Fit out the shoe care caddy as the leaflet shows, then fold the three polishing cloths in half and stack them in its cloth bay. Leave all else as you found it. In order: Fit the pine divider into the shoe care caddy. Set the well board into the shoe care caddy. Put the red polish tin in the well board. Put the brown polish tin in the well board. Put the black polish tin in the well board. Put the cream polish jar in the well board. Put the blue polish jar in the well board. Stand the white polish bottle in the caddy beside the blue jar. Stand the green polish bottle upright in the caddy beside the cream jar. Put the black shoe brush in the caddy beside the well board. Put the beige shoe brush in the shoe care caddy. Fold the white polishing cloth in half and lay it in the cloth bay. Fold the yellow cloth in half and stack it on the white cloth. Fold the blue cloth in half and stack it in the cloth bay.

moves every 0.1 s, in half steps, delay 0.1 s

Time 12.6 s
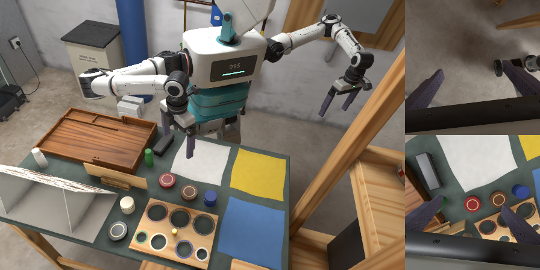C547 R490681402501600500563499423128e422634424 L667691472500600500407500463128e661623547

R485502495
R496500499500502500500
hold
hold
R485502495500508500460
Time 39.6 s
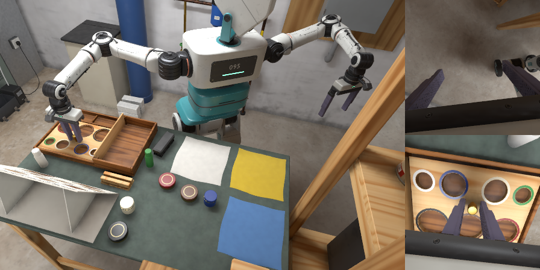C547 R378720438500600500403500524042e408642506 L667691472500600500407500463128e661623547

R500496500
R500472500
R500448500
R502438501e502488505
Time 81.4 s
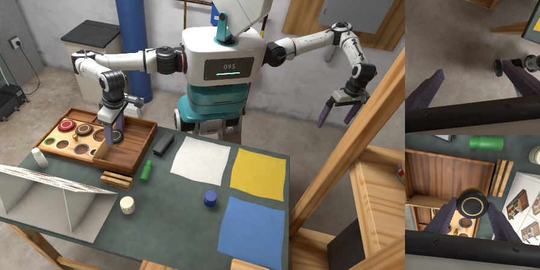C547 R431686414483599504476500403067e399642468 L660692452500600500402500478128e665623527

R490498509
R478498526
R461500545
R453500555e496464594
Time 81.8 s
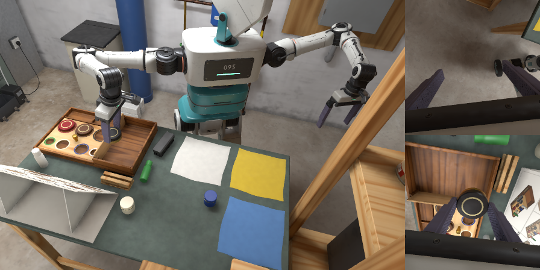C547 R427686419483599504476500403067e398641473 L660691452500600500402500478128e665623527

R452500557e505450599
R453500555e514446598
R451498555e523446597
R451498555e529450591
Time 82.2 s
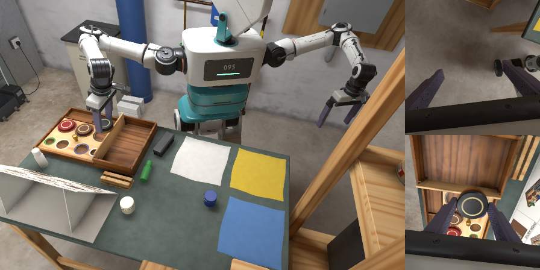C547 R416686431484599504476500403067e399631495 L660691452500600500402500478128e665623527

R453500555
R456512552
R459528549
R474548537
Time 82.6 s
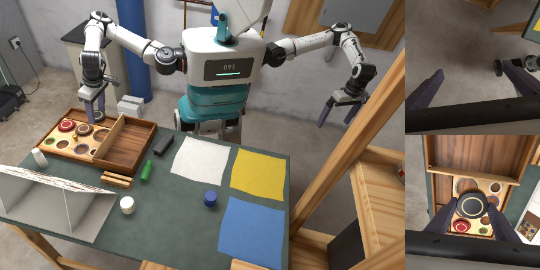C547 R406688443484599504476500403067e405624513 L660691452500600500402500478128e665623527

R488562523
R496570511
R500572506e497510503
R502566505e495512496
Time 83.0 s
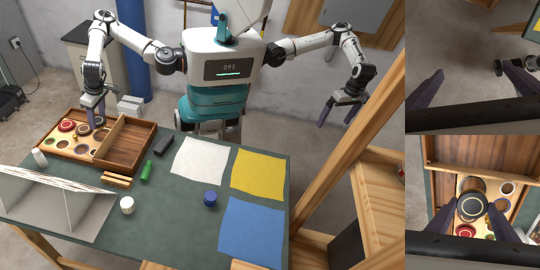C547 R403702448483599504476500403067e408625519 L660691452500600500402500478128e665623527

R501556503e494508494
R500542500
R501530498
R500516500
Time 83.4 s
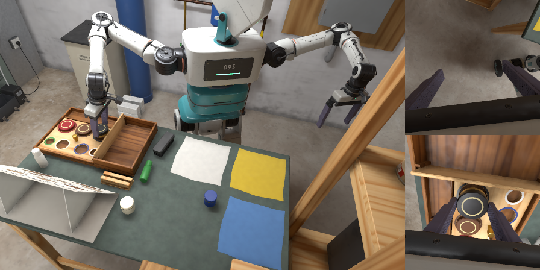C547 R403714448484599504476500403067e406627517 L660691452500600500402500478128e665623527

hold
R500500500
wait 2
R502506501
R502514501
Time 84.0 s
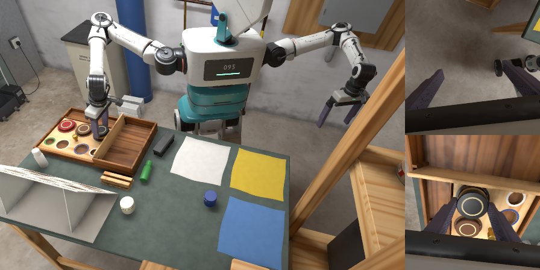C547 R403715448483599504476500403067e406627517 L660691452500600500402500478128e665623527

R500518500
R500518500
R500514500
R500512500
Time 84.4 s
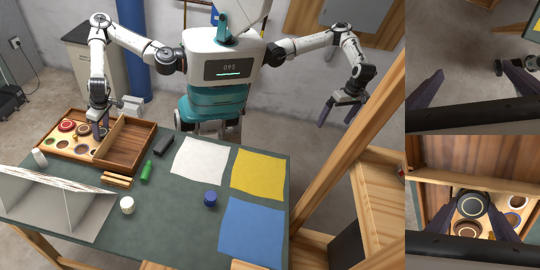C547 R404719448483599504476500403067e406627516 L660691452500600500402500478128e665623527

hold
hold
R500502500500500500515
R500500500
hold
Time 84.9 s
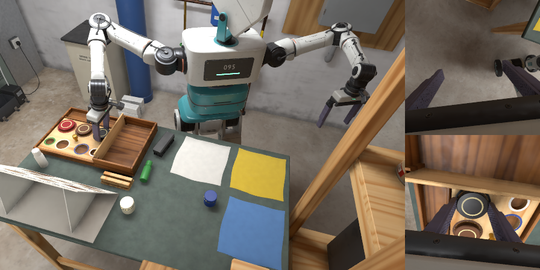C547 R404720448483599504476500403067e405627515 L660691452500600500402500478128e665623527

R500496500
R500474500
R499452502e509498518
R499442502e510500520
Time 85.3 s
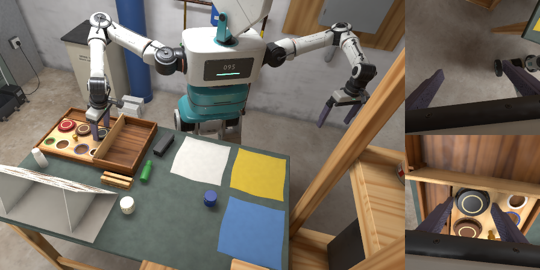C547 R403716448483599504476500403082e406626516 L660691452500600500402500478128e665623527

R500442500
R500452500
R500464500
R500480500
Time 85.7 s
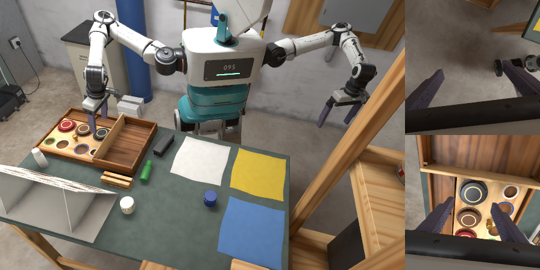C547 R404705448483599504476500403082e408626519 L660691452500600500402500478128e665624527

hold
hold
hold
R503482497500500500495
R509462493
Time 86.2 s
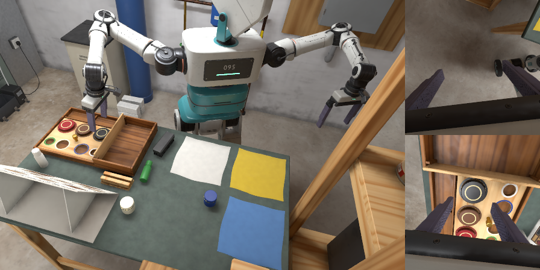C547 R403703448483599504476500403082e408625520 L660691452500600500402500478128e665624527

R515446486
R522438480e489500477
R531444466
R538458454
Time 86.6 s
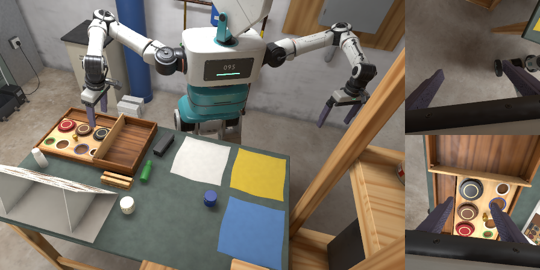C547 R406694446483598504476500403082e407624517 L660691452500600500402500478128e665623527

R543480443
R547494438500500500495
R547500438
R547502438
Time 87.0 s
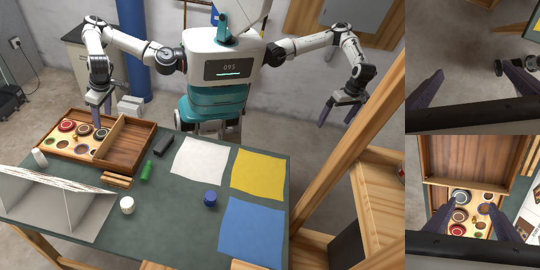C547 R416686434483598504476500403072e401625501 L660691452500600500402500478128e665623527

R548502436
R548502436
R545502438
R543502443498500499497
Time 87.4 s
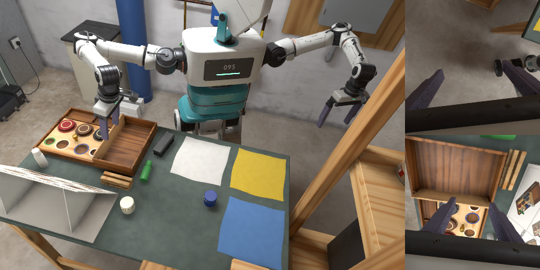C547 R427686420483598505476500403072e398632479 L660691452500600500402500478128e665623527

R532504458499500497497
R519502475
R512500483
R512500483499498502500e506504477 Le498500499
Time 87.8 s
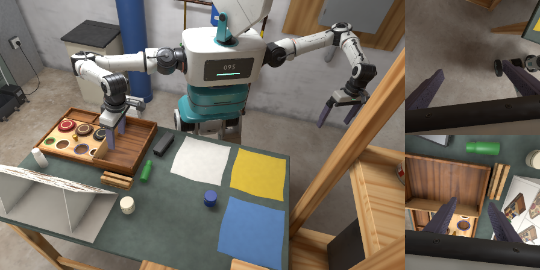C547 R434687410484599505476501403069e400642464 L660691452500600500402500478128e665623527

R512498483e507494479 Le500500500
R513498481e507494479 Le498500499
R512500483
R519500475
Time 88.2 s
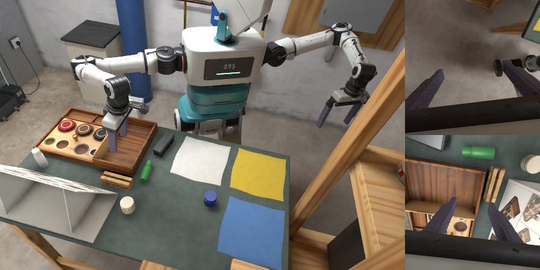C547 R436687407484599504477500403069e401643459 L660691452500600500402500478128e665623527

R532500458
R543502443
R547502438e538496435
R547502438e540494436
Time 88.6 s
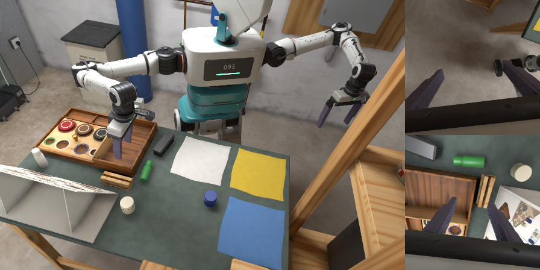C547 R443687398483599504476500403069e406643448 L660691452500600500402500478128e665623527

R546502436e542490441
R540512436e541480449
R528522433e536484460
R513530433e531498466
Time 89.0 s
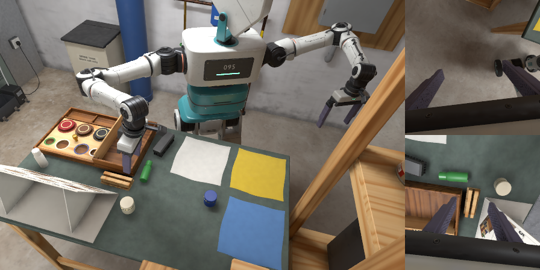C547 R453688384483598505476501403069e415640434 L660691452500600500402500478128e665624527

R499542438e528512470
R488550443e520518480
R481556446e516518484
R478560454e512518489
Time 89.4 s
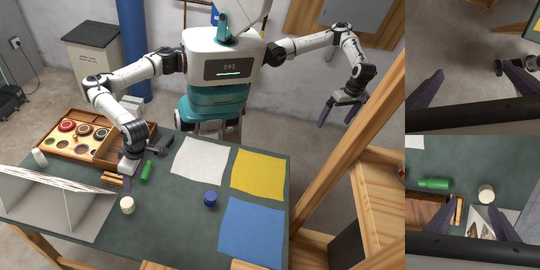C547 R454697370483598505476501403069e422642427 L660691452500600500402500478128e665623527

R480566467e506518494
R484570479
R486566491
R489554500
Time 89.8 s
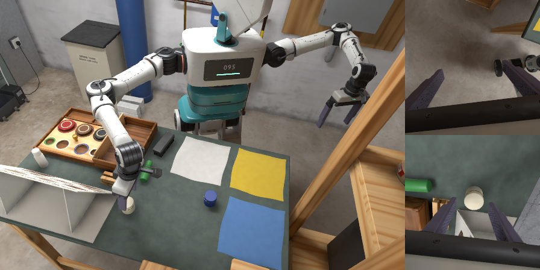C547 R450711362484599505476501403069e425646425 L660691452500600500402500478128e665624527

R493538502
R496526501
hold
hold
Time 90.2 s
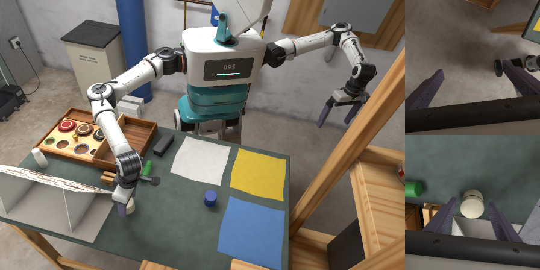C547 R448720362483599504477500403069e424649426 L660691452500600500402500478128e665624527

hold
hold
R500500500500500500495
hold
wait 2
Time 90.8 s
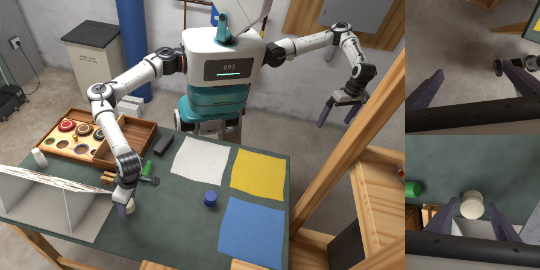C547 R448721362483599504477500403069e424649426 L660691452500600500402500478128e665624527

hold
R500500500500500500495
hold
R500500500500500500495
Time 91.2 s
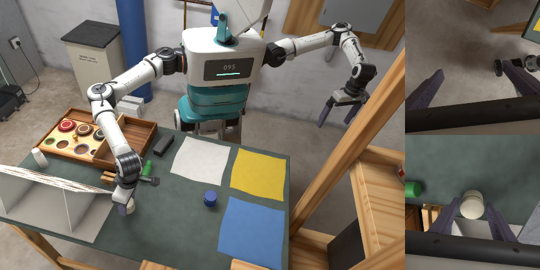C547 R448721362483599504477500403059e424649426 L660691452500600500402500478128e665624527

hold
R500500500500500500495
hold
R500500500500500500495
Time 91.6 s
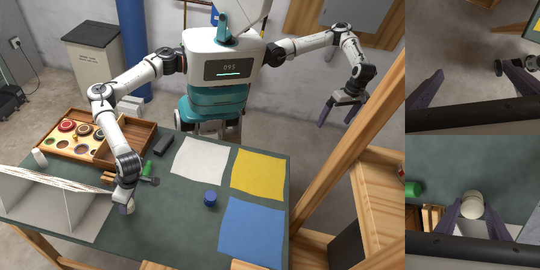C547 R448721362483599504477500403049e424649426 L660691452500600500402500478128e665624527

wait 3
R500500500500500500495
hold
hold
R504482501
R506464500
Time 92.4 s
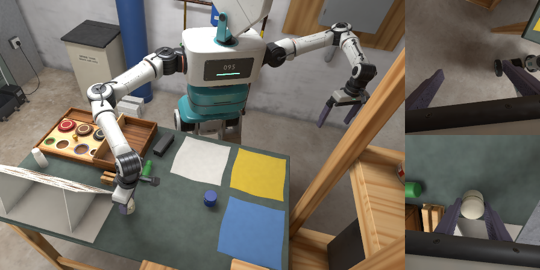C547 R448720362483599504477500403047e424649426 L660691452500600500402500478128e665624527

R508444501
R509434503
R512430513
R513434524
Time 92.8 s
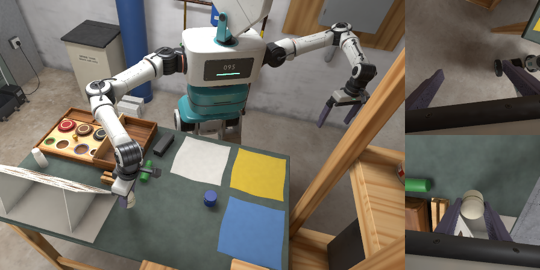C547 R450708363484599504477500403047e424646426 L660691452500600500402500478128e665624527

R513440536
R513448547
R511452553
R508454556
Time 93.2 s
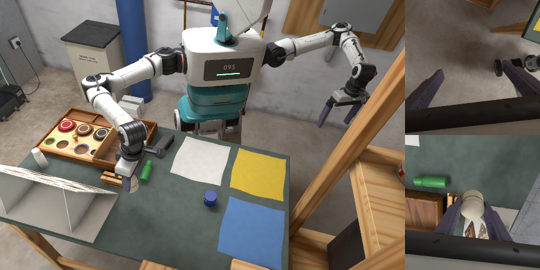C547 R453695372483599503477499403047e421642428 L660691452500600500402500478128e665624527

R493460557
R476468555
R459478551
R448488545
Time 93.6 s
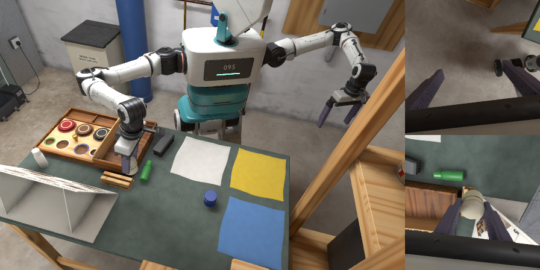C547 R450687384483599503477499403047e415640435 L660691452500600500402500478128e665624527

R442494539
R437498535
R435500532
R437500533
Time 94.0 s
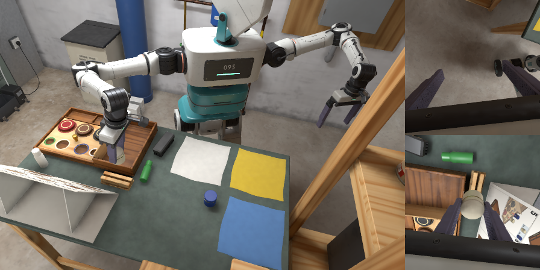C547 R436686393484599504477500403047e407641447 L660691452500600500402500478128e665624527

R437500535
R437500535
R435500534
R437500533
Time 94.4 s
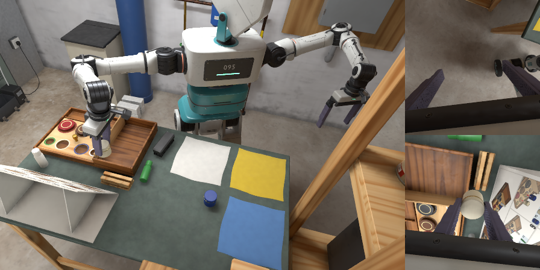C547 R422686400484599504477500403047e401643460 L660691452500600500402500478128e665624527

R437500533
R437498535
R437498535
R437500533e493508544
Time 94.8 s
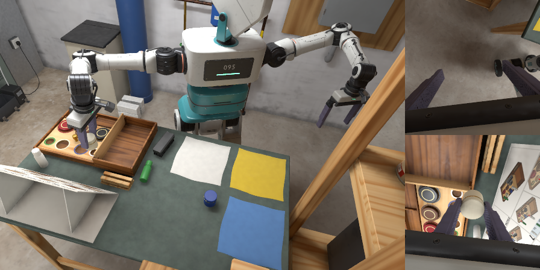C547 R410686407484599504477500403047e398644472 L660691452500600500402500478128e665624527

R435500532e495508545
R435500534e497500545
R437500535e498490546 Le500496500
R437500535e501482545
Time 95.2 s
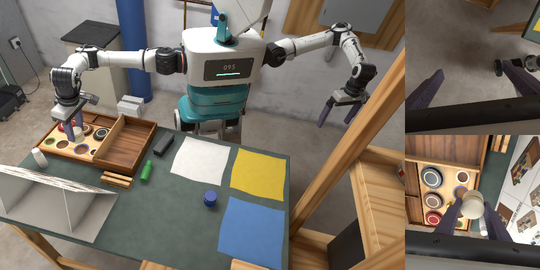C547 R394686415484599504477500403047e397645482 L660691452500600500402500478128e665623527

R437498533e503476546
R437498533e504470542
R437500535e506470538
R437502535e508464537
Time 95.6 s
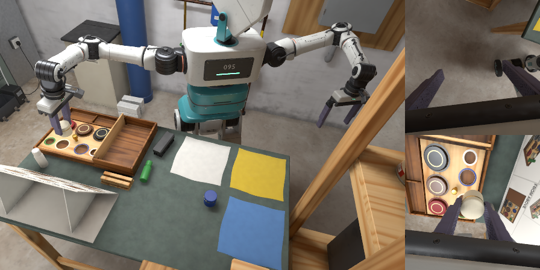C547 R380686423484599504477500403047e397639492 L660692452500600500402500478128e665623527

R439512534e508466531
R447524530
R464544523
R479562516
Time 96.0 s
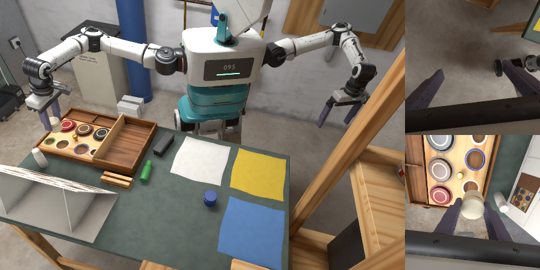C547 R367690430484599504477500403047e399633498 L660691452500600500402500478128e665623527

R490570511
R495568507
R499562504
R499554502e498512499
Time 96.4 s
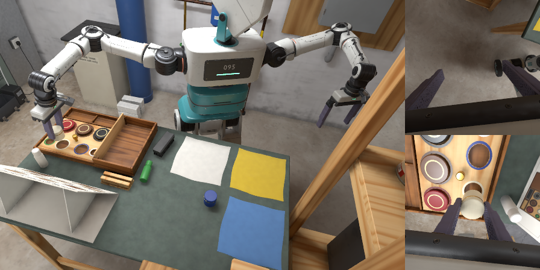C547 R365704432483599504477500403047e399634501 L660691452500600500402500478128e665623527

R500540500
R501526498
R503512499
R502504501
